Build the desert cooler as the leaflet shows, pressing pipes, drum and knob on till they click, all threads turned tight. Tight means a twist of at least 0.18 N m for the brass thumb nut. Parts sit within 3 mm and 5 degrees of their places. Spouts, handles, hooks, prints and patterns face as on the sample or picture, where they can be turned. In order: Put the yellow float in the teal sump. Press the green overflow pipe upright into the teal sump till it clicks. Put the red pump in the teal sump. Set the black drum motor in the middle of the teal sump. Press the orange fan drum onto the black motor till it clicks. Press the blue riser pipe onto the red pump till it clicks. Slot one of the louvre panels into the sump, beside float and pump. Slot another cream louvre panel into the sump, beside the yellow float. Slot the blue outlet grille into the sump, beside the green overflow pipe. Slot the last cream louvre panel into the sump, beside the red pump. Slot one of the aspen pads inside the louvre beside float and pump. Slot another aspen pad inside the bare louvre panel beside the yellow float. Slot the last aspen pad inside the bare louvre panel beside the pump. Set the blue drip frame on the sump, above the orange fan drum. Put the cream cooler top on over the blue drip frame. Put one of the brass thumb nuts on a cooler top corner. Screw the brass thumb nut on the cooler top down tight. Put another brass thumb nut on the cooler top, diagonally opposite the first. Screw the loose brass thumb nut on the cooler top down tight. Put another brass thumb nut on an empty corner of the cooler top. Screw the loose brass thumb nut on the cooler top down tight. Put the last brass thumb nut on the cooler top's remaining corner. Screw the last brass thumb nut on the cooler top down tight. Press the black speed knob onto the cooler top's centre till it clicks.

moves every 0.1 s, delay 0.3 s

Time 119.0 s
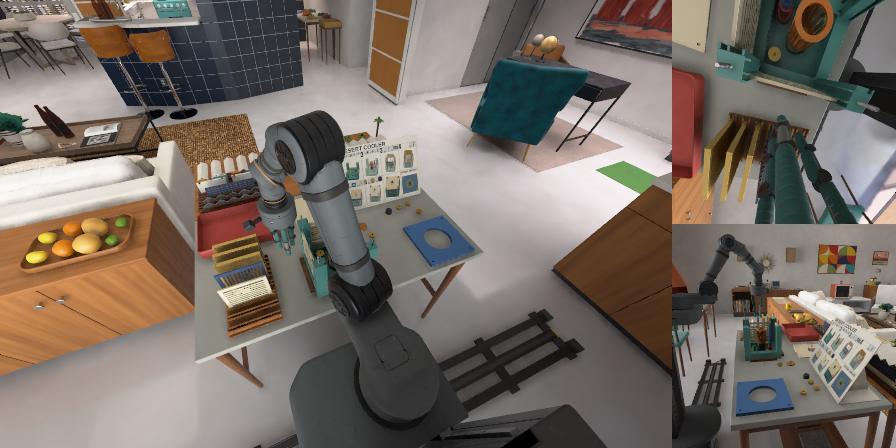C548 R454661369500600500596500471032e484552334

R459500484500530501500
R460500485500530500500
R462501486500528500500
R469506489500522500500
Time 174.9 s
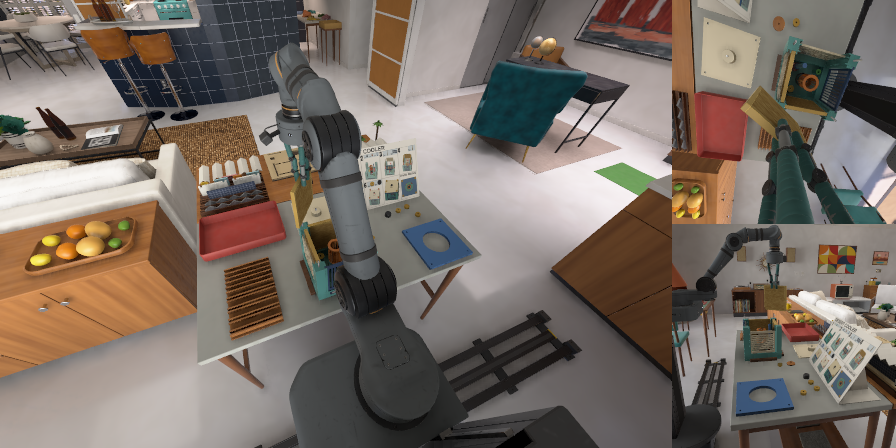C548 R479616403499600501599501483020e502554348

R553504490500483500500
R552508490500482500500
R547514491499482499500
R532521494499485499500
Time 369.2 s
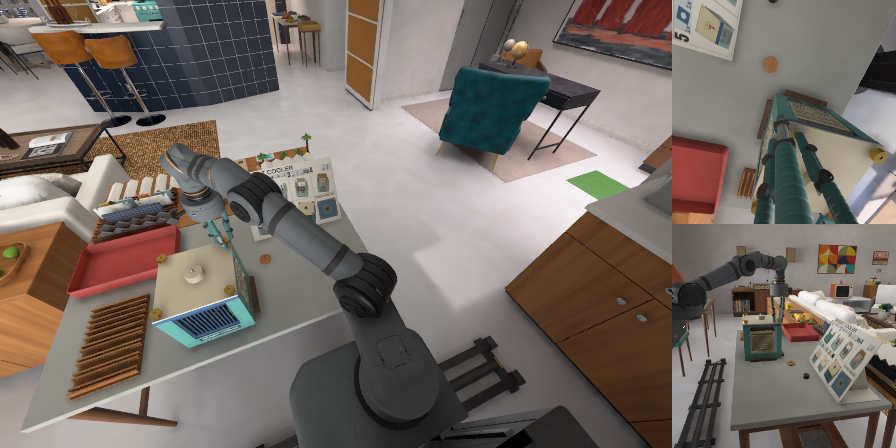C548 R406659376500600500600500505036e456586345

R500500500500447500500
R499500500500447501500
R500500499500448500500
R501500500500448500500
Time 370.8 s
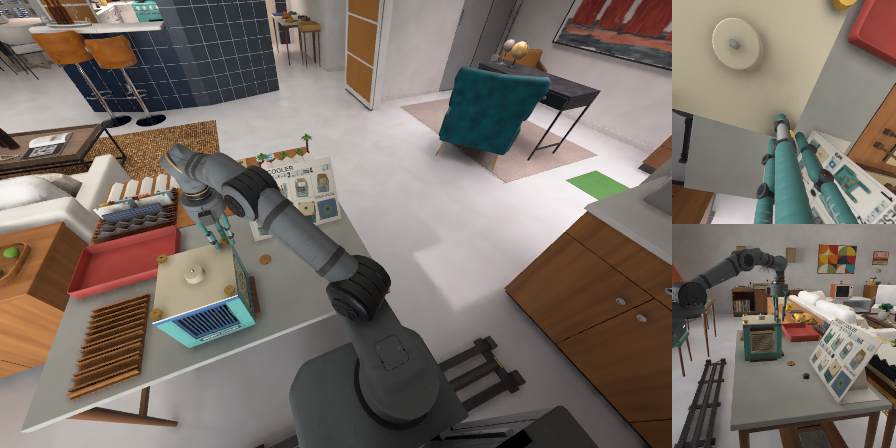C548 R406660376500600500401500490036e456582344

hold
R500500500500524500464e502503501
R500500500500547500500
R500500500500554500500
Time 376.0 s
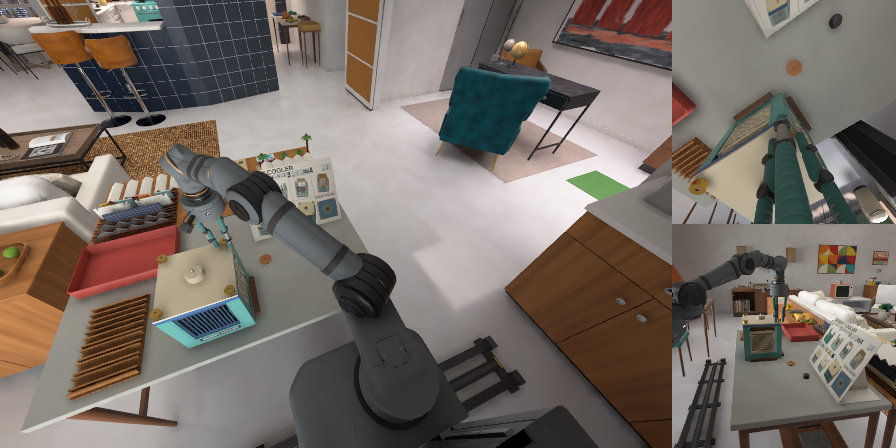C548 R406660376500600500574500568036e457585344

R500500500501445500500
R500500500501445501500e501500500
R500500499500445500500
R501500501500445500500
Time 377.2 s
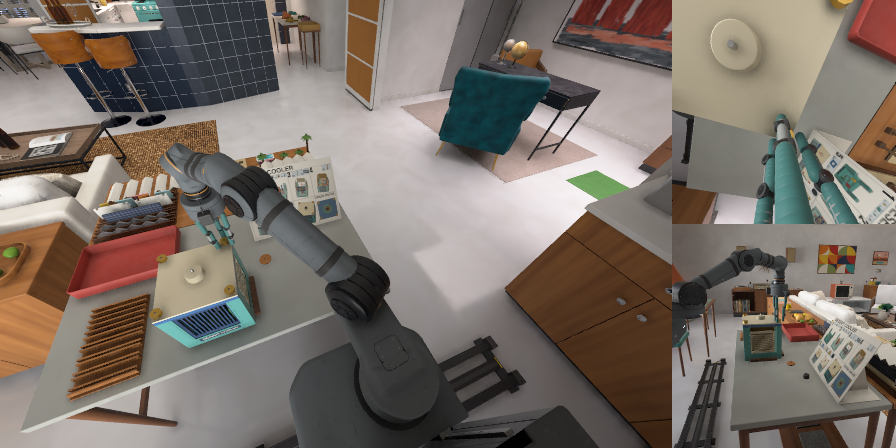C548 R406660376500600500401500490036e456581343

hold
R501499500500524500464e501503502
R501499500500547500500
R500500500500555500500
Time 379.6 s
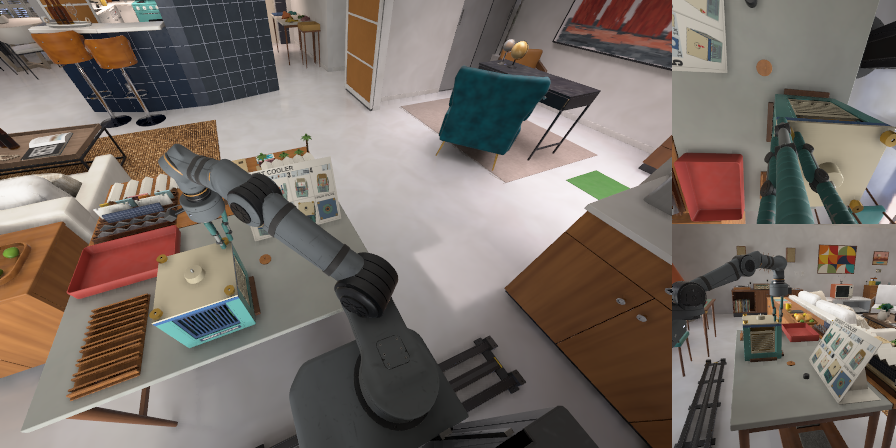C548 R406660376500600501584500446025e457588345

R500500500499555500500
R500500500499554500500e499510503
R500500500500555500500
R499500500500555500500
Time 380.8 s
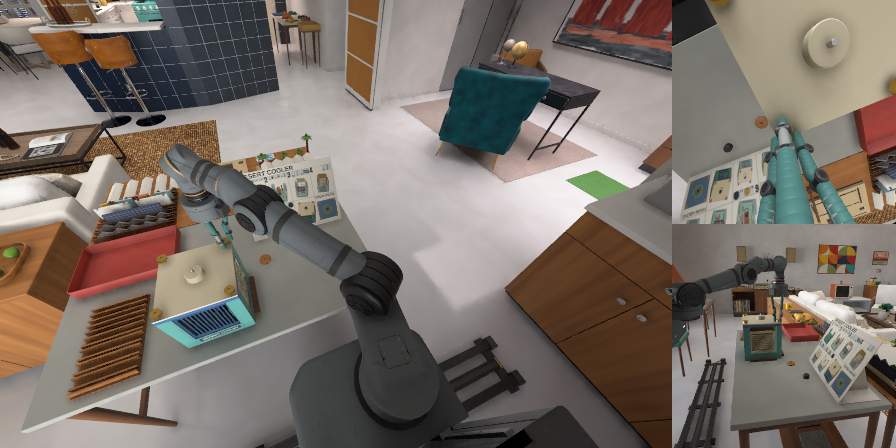C548 R406660376500600500425500434025e456596346

R499500500500445500500e499494499
R500500500500446501500
R501500500500445501500
R501499500500445500500
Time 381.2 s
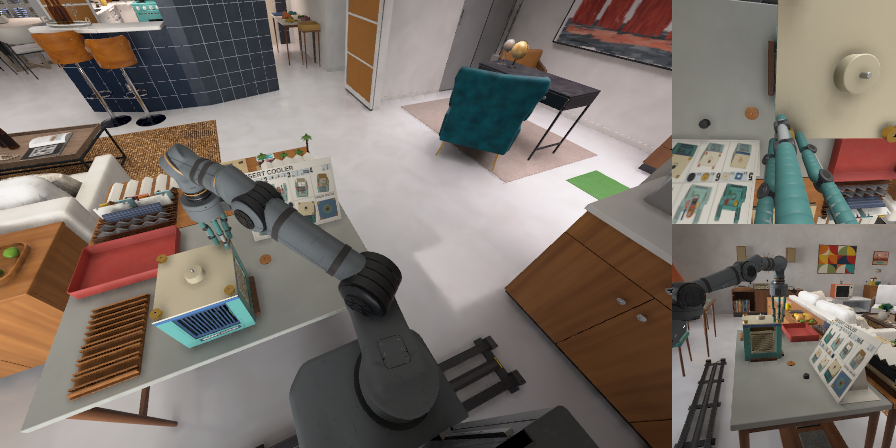C548 R406660376500600500481500402036e456592346

R499500500500445500500
R499500500501445501500
R500500500501445501500
R501499500500445500500e500498499
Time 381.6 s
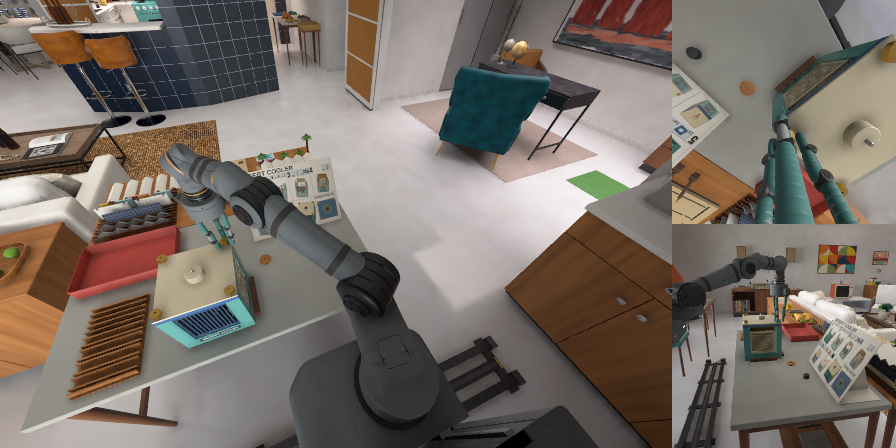C548 R406659376500600500559500420036e456589345

R500500500500445500500
R499501501500446500500
R500500500500445500500
R500500499500444500500
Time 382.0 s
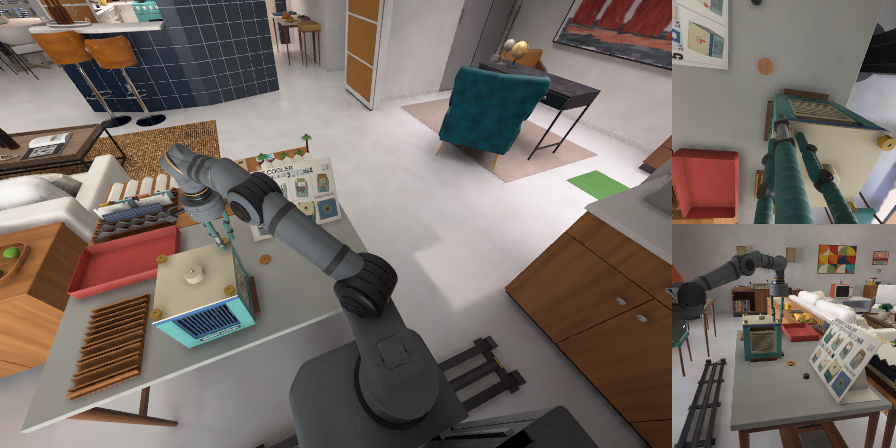C548 R406659376500600500600500491036e457587345

R500499500500445501500
R500500500500445500500
R501500500501445500500e500501500
R500500500501445500500
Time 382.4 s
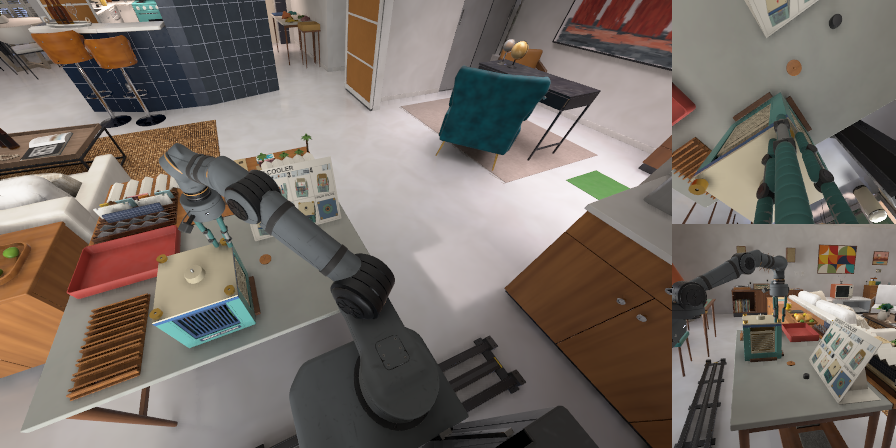C548 R406660376500600500574500568036e456584345

R501500500500445500500
R500500500500446500500
R499500500500445500500
R500500500500445500500
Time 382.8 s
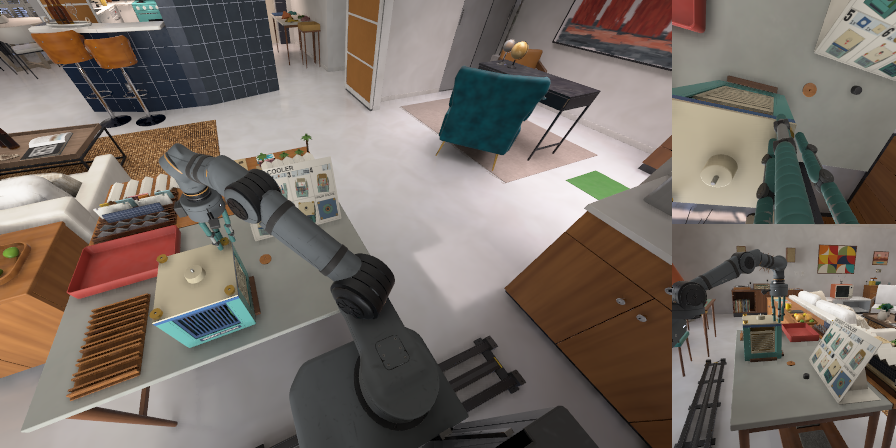C548 R406660376500600500499500600036e456584344

R500500500500445500500
R500500500500445500500
R500500500500445500500
R500500500500445501500
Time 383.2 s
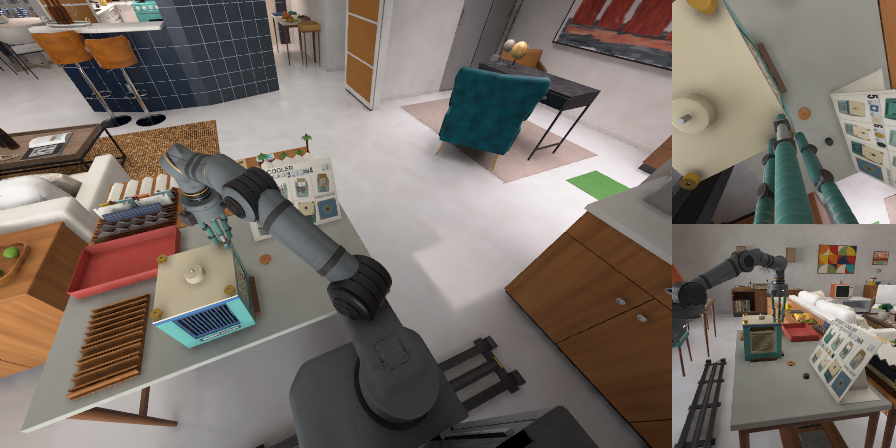C548 R406660376500600500425500567036e456582344

R500500500500449501500
R501500500501469500500
R500500500501489500500
R500500500500498500500
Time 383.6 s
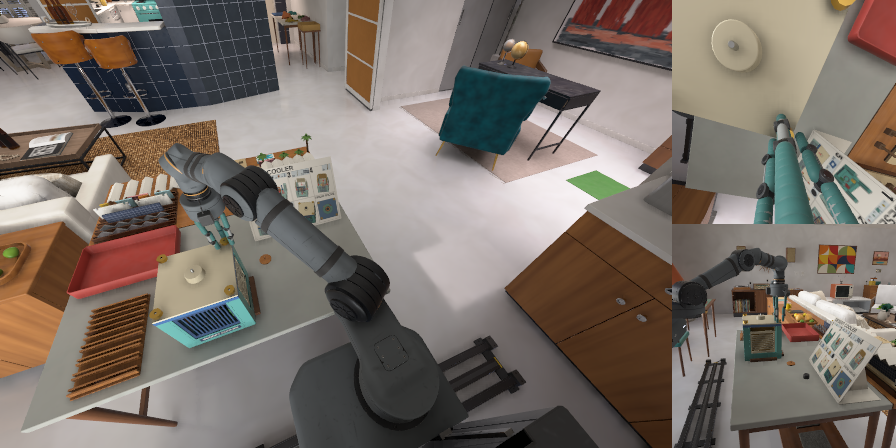C548 R407660376500600500401500490036e456581344

hold
hold
R500500500500524500464e501505502
R500500500500547500500
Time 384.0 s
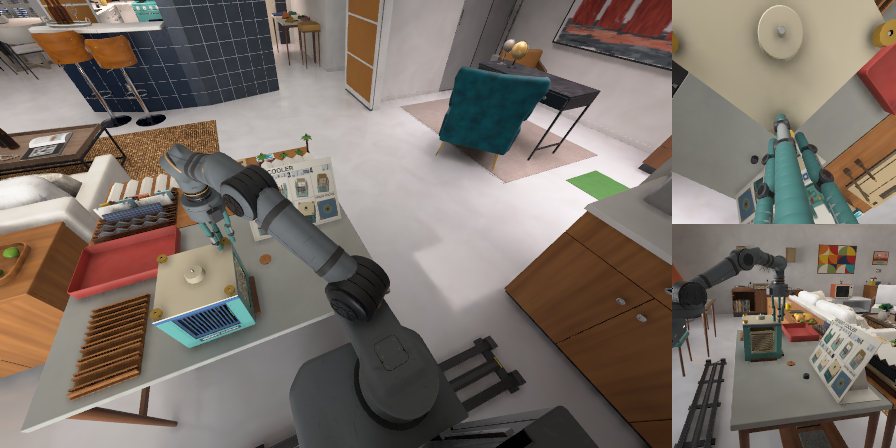C548 R407660376500600500404500471036e456581344

R500500500500555500500
R500500500499554499500
R500500500499555499500
R500500500500556500500
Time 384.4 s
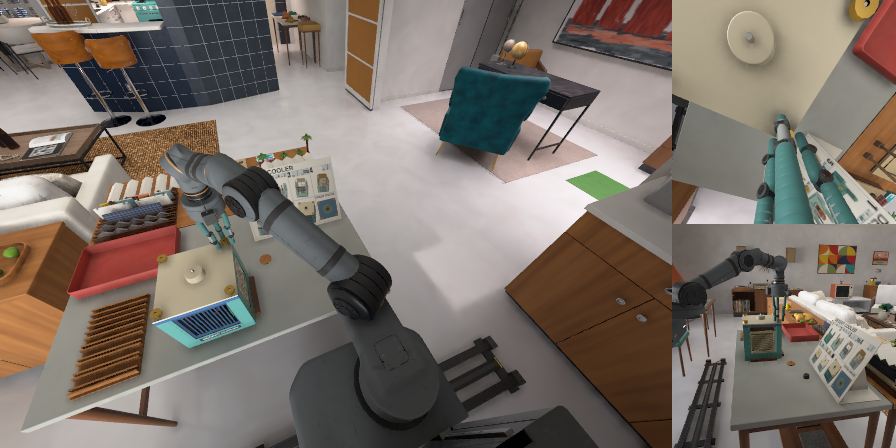C548 R407660376500600500401500516030e456582344

R500500500500556500500
R500500500500555500500e501504501
R500500500500555500500
R500500500499555500500
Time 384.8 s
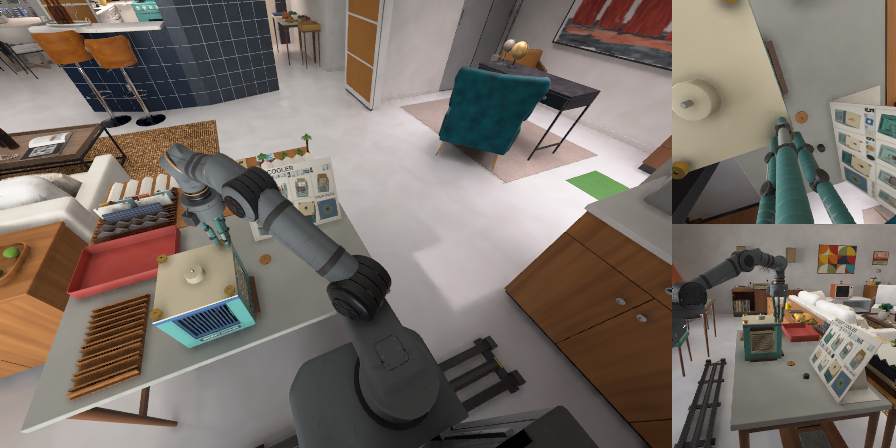C548 R406660376500600500446500584025e456583344

R500500500499555500500
R500500500499555500500
R500500500499555500500e500507503
R500500500499556500500
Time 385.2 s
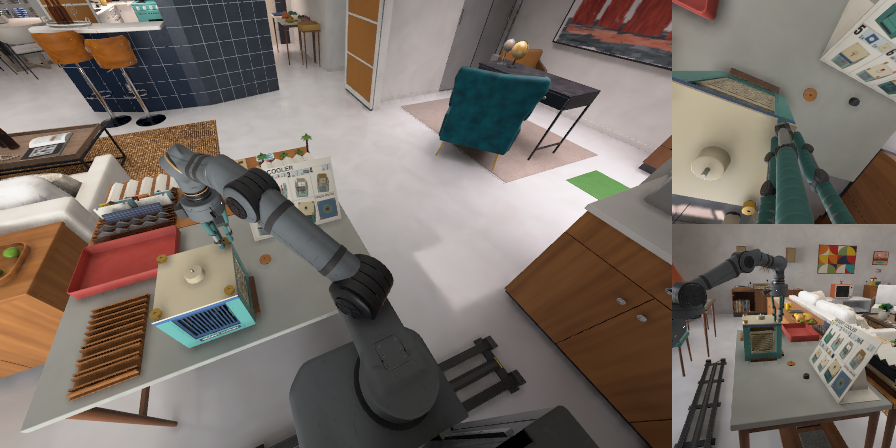C548 R406660376500600500525500597025e456584344

R500500500499555500500
R500499500499555500500
R500499500499555500500
R500499500499555500500
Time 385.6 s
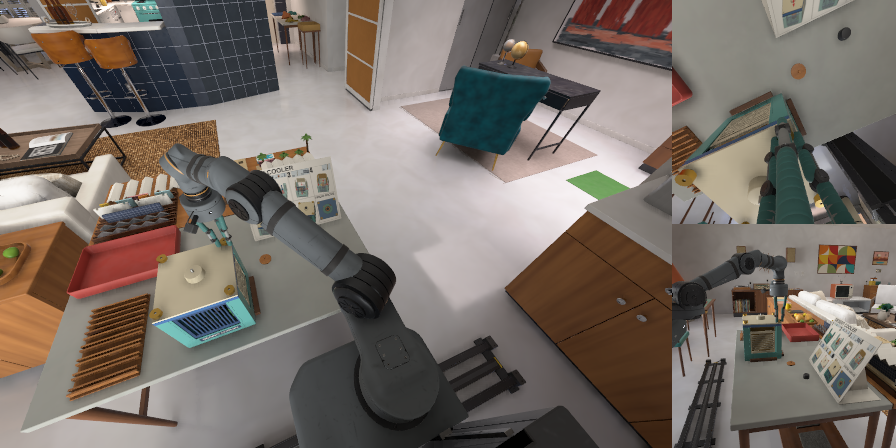C548 R406660376500600501589500546025e457586345

R499499500499555500500e500508502
R499499500499555500500
R499499500499555500500
R499499500499555500500
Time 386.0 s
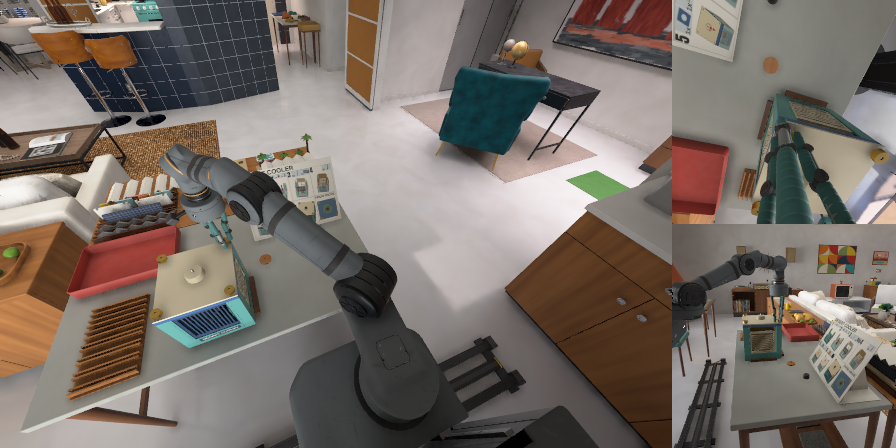C548 R407660376500600501594500465025e457587345

R500499500499555500500
R500499500499555500500e500510503
R500499500499556500500
R500499500500556500500
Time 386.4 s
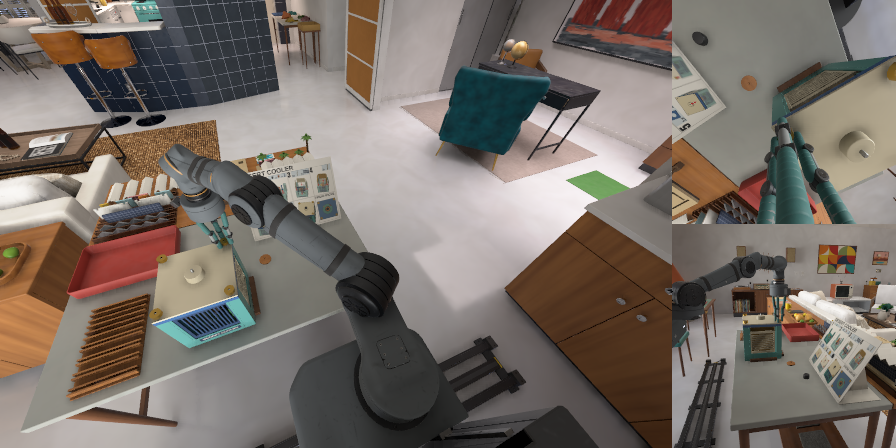C548 R406660376500600500537500407025e457590345

R500499500500555500500
R500499500499551500500
R500499500499532500500
hold
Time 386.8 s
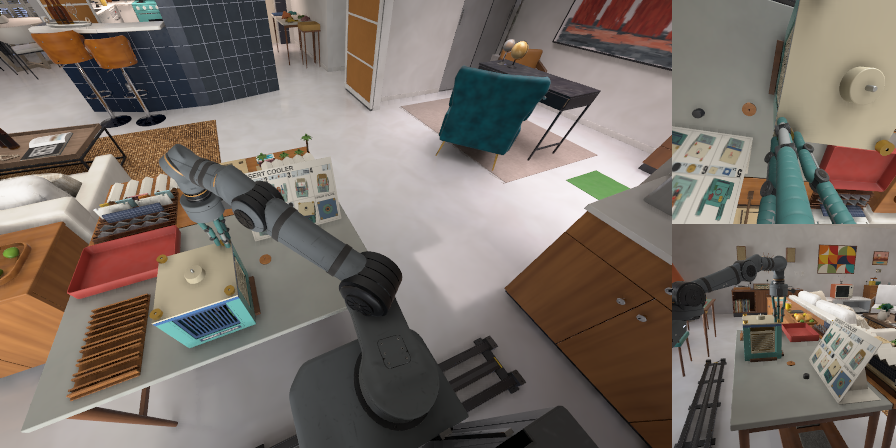C548 R407660376500600500455500411025e457594346

hold
hold
R500499500500477500511
R500499500500454500500
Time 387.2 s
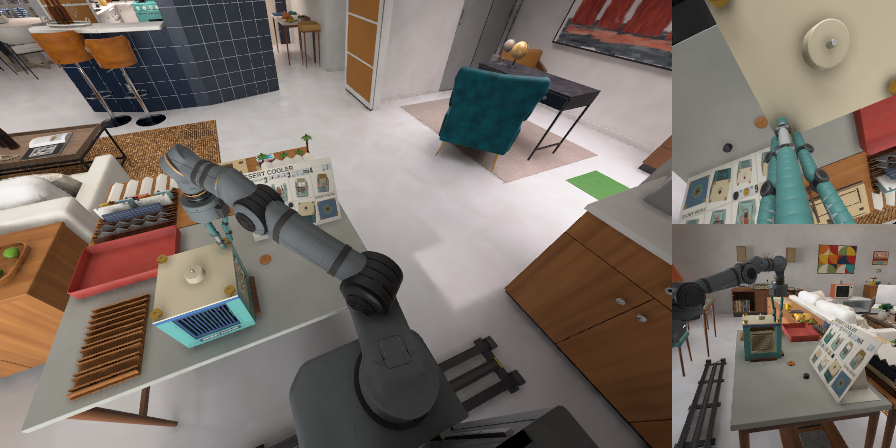C548 R406660376500600500425500434025e457595346

R500499500500445500500
R500500500500445500500e501495499
R500501500500445500500
R501500500500445500500
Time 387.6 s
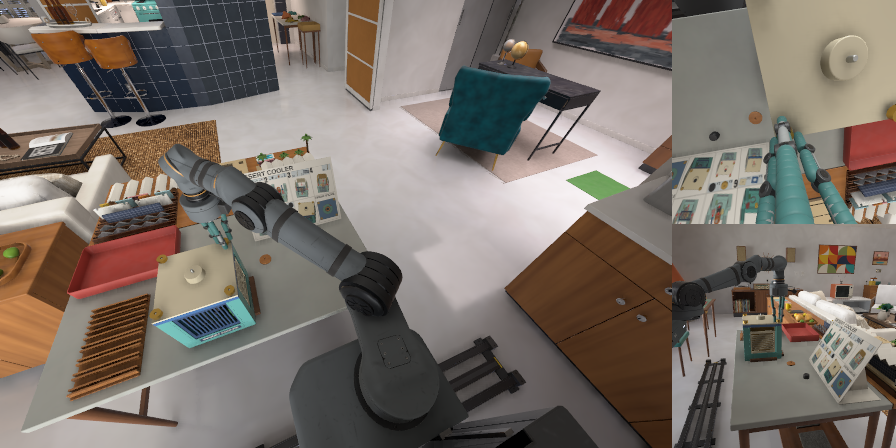C548 R406660376500600501460501408036e457592346

R500500500500445501500
R500500500500445501500
R500500501500445500500
R500500500500445500500
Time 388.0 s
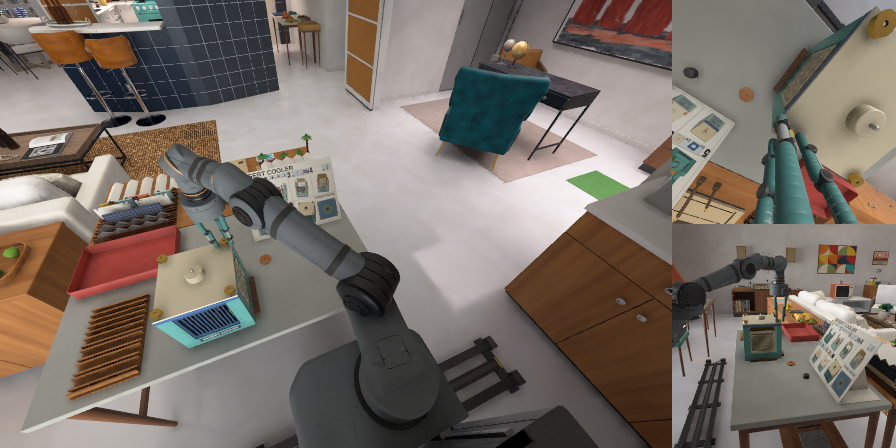C548 R407660376500600500542500409036e457589345

R499500499500445500500
R500500500501445500500e499499499
R501500500500445501500
R501500500500446500500
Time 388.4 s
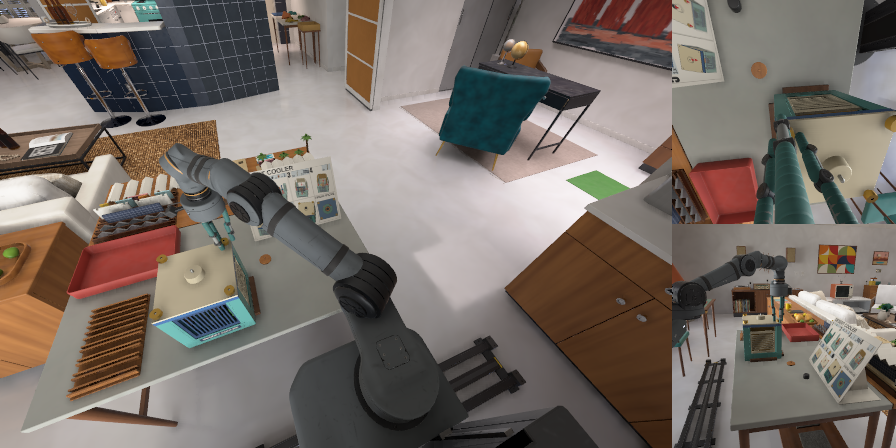C548 R407660376500600500595500470036e457586345

R500500500500445500500
R499500499500445500500
R500500500500445500500
R500500500500445500500
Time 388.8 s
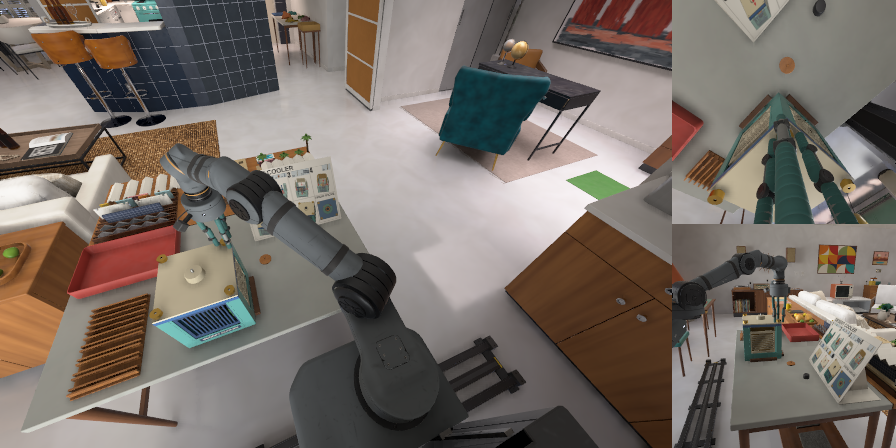C548 R406660376500600500586500550036e456585344

R500500501500445501500
R500500500500445501500e501500501
R500500500501445500500
R500500500501445500500
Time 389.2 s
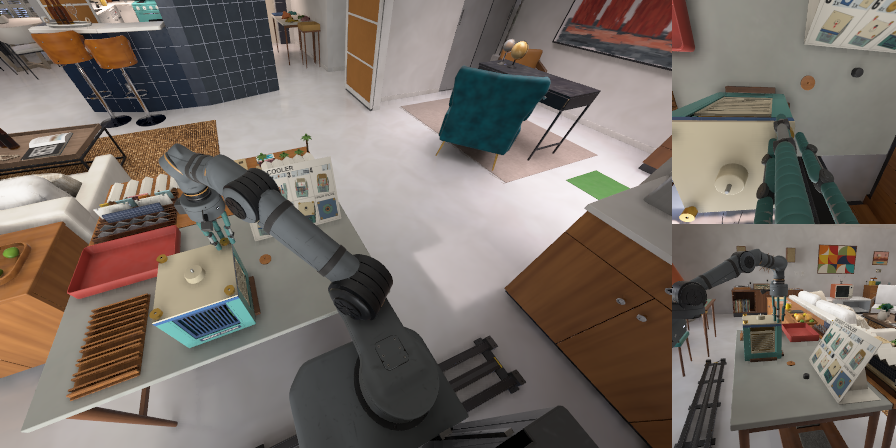C548 R406660376500600500520500598036e456583344

R500500500500445500500
R500500500500445500500
R500500500500445500500
R501500500500445500500
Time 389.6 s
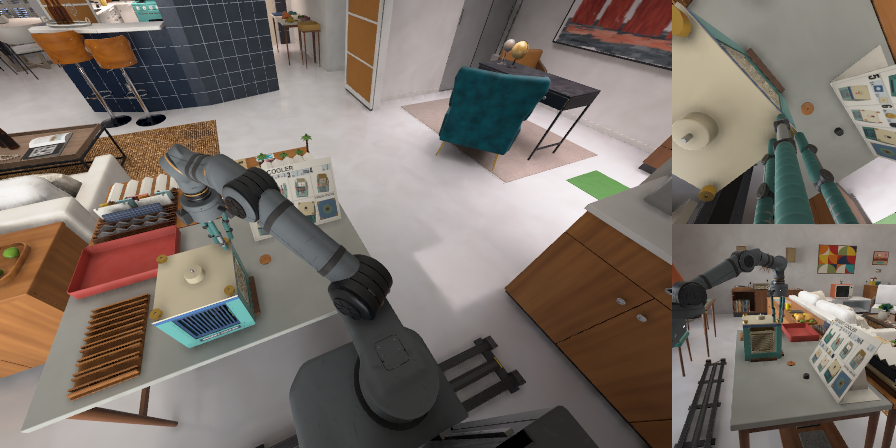C548 R406660376500600500441500581036e456583344

R500500499501445500500
R500499500501449501500
R500499500500468500500e501504501
R500500501500489500500
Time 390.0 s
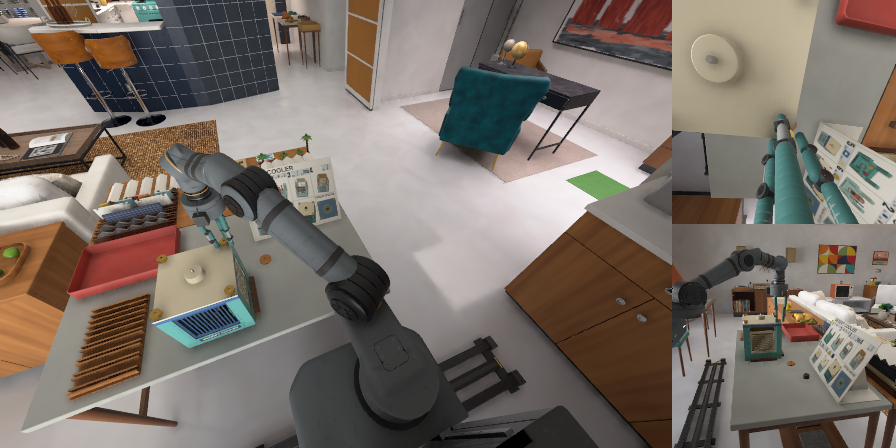C548 R407660376500600500401500510036e456581343

hold
hold
R500500500500522500464
R500500500500543500500
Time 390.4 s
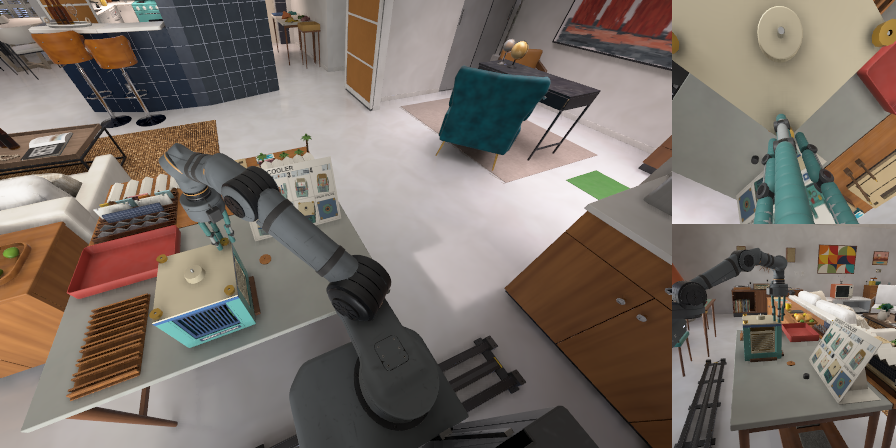C548 R406660376500600500404500471036e456582344

R501500500499551500500
R501500500499552499500
R500500500499552499500
R500500499500551500500
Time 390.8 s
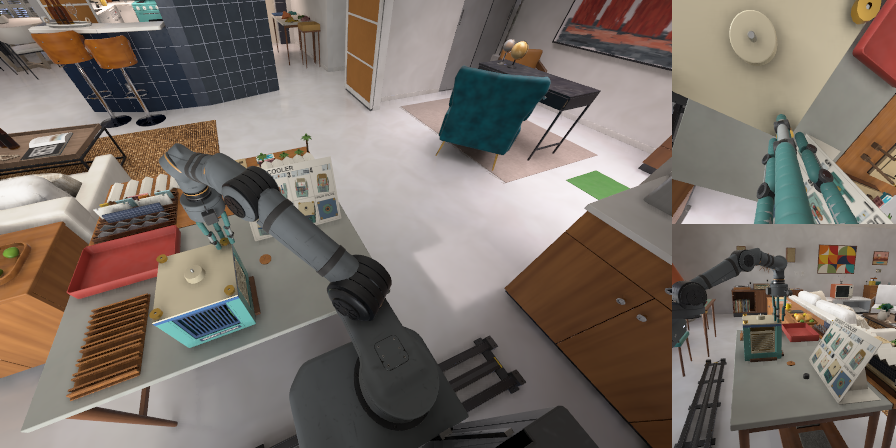C548 R406660376500600500401500512029e456582344

R500500499500551500500
R500500499500551500500e500504501
R500500500499551500500
R500500500499551500500
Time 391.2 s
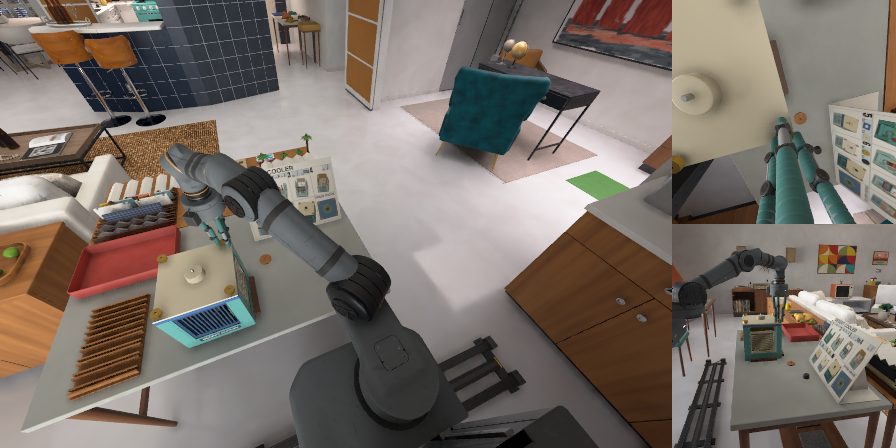C548 R406660376500600500438500579025e456582344

R499500500499552500500
R499500500499551500500
R499500500499551500500
R499500500499551500500e501505502
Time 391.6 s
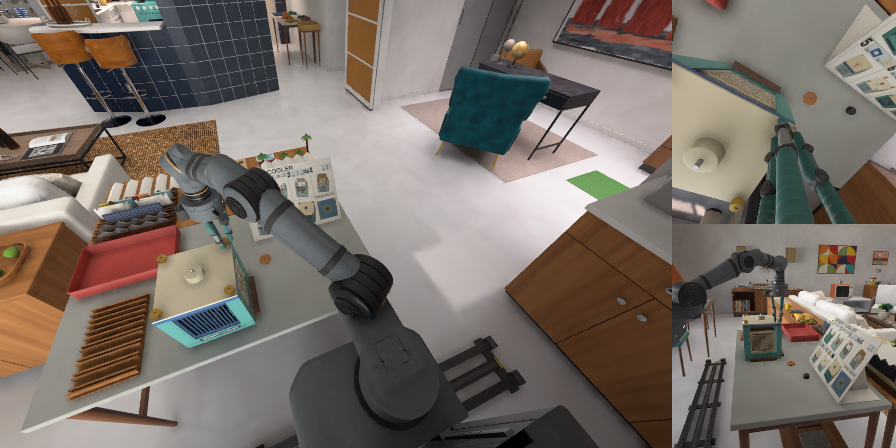C548 R407659376500600500511500599025e456583344

R499500500499552500500
R499500500499551500500
R499500500499551500500
R499500501499551500500e499506503
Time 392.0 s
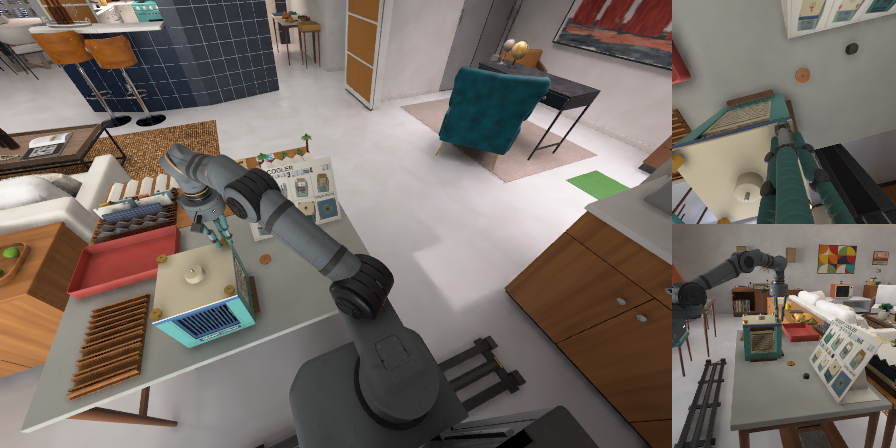C548 R407660376500600500578500563025e457585344

R500500501499551500500
R500500501500552500500
R500500501500552500500
R500499501499551500500e500508503
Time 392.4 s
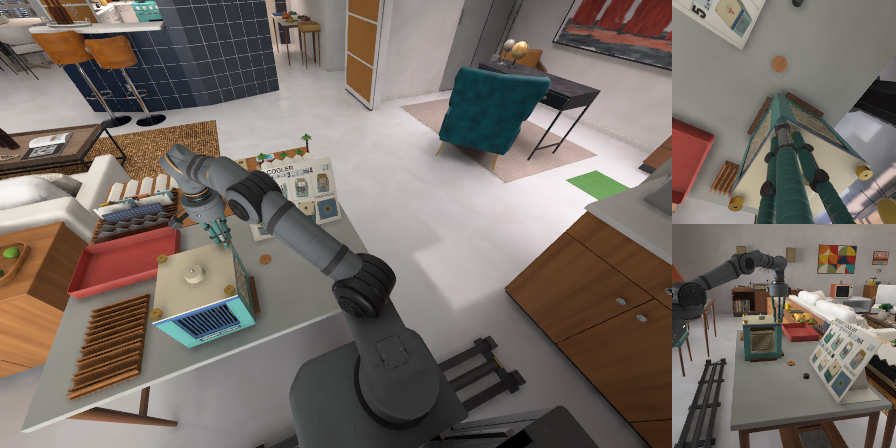C548 R406660376500600500600500490025e457586345

R500499501499551500500
R500499501499552500500
R500499501500553500500
R500499500500550499500
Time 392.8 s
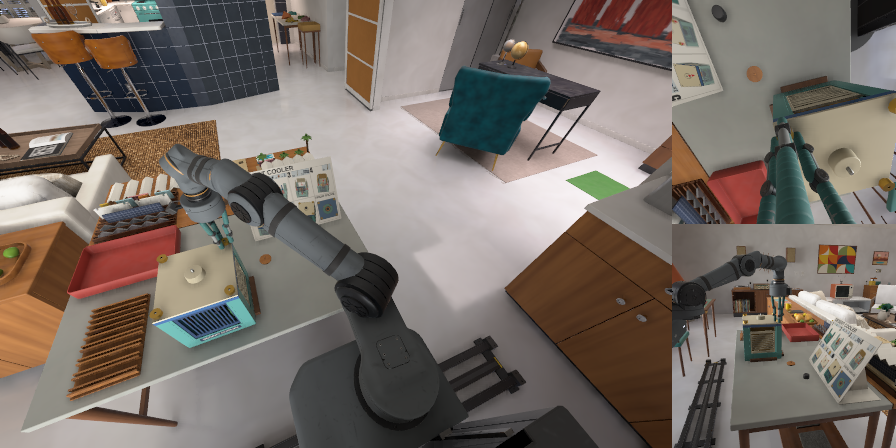C548 R407660376500600500565500424025e457589345

R501500500500532500500
hold
hold
hold
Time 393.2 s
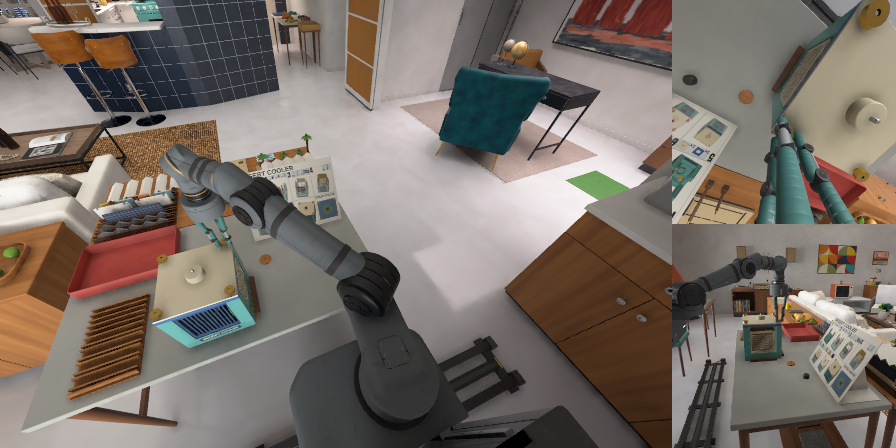C548 R406660376500600500501500400026e457590345

R500499499499502500527
hold
R500498500
R500497500
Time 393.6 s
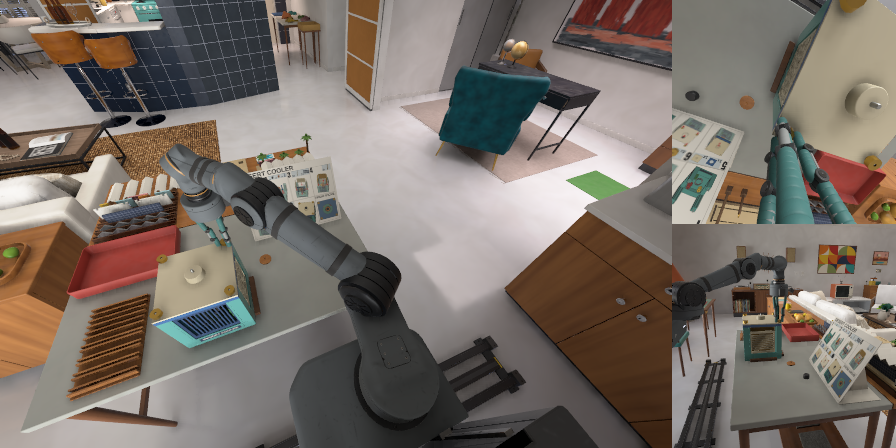C548 R407660376500600500495500400026e457591346

R500494500
R501489501
R505479505
R513473511500501500500
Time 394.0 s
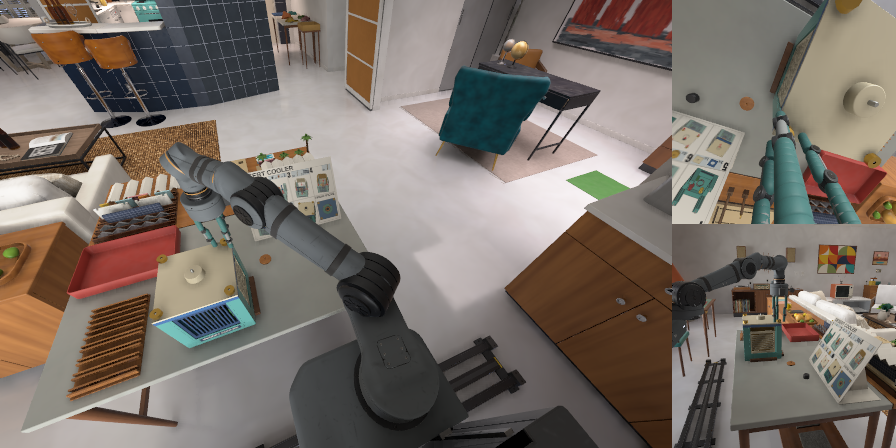C548 R406659376500600500494500400052e457590346

R525482521
R535497530500501501500e528497518
R539507534499502501500
R539511534
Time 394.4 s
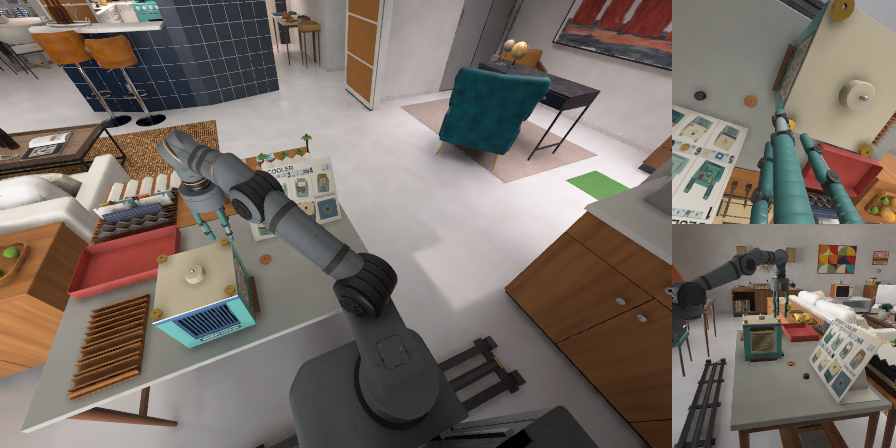C548 R410649379499600500493500400052e461584348

R537513532500501501500
R537514531500501501500
R538515532500501501500
R537517533500501501500
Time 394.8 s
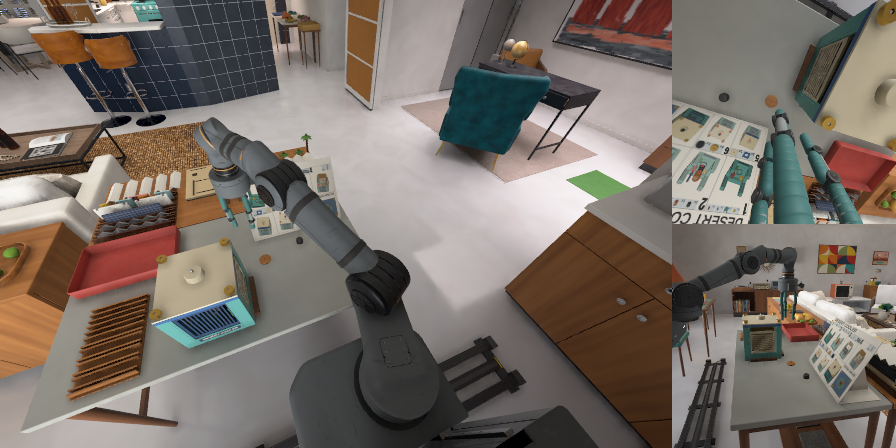C548 R427653394498600499491499400052e474585356

R535521531500501501500e523514519
R533526529499502501500
R529532527500502501500
R525539523500502501500
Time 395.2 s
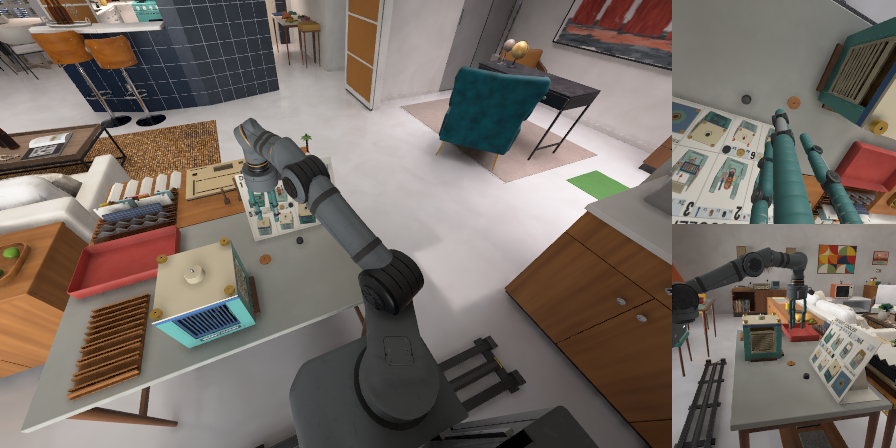C548 R444660407497600499490498401052e485589365

R519544517500501501500
R514547513500501501500
R508548508500501501500
R504547504501502501500e505532503
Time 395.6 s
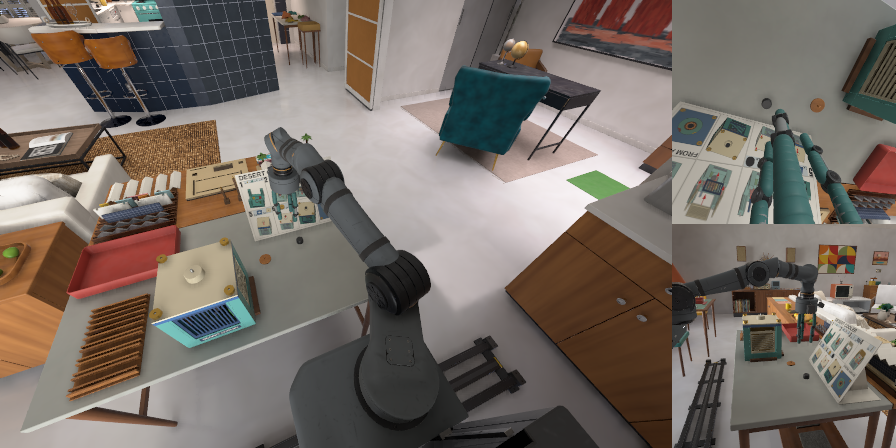C548 R456675418495600497487497401052e492599372

R501541502e503530501
R500532501
R499522501
R499515499500500501500
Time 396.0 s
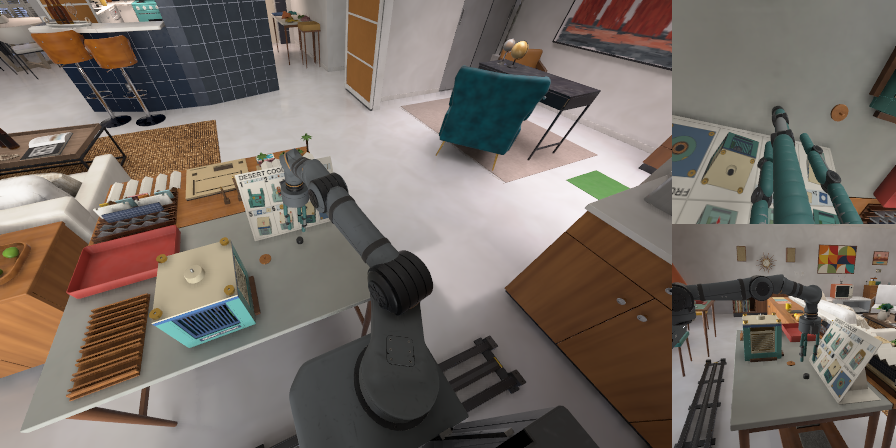C548 R460695421494600497485496401052e494612374

R499505500
hold
R500500500
hold
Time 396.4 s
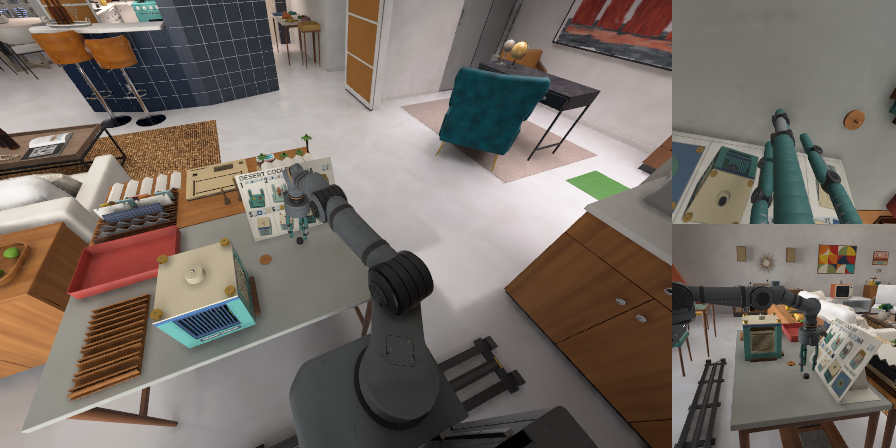C548 R459705421493600497485496401052e494617374

hold
hold
R500505501
R499511501
R498516501
